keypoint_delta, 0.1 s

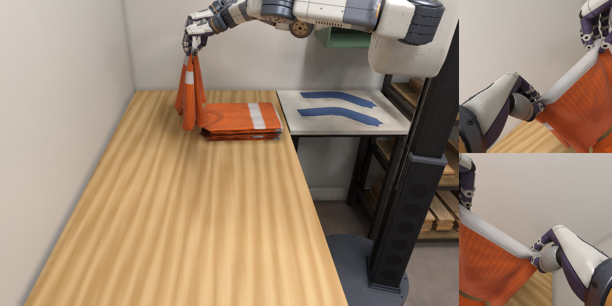R -157 394 1561, -34 93 -16, -92 -36 -16, 2, tips 11 35 124, 22 49 125, 10 54 127, -13 50 123, -27 49 109. L -143 393 1369, -34 93 11, 91 36 -20, 2, tips 21 -31 124, 22 -50 126, 3 -46 125, -12 -47 122, -28 -49 109. Base. Camera 1570, 0 52 85, 100 -1 0

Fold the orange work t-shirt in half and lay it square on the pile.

R516517503489496497498499499t510542476i496476486m496486492r501498499l500501500 L516517501489497501497499499t499460479i496526486m502510494r500500500l500500500 B500500500
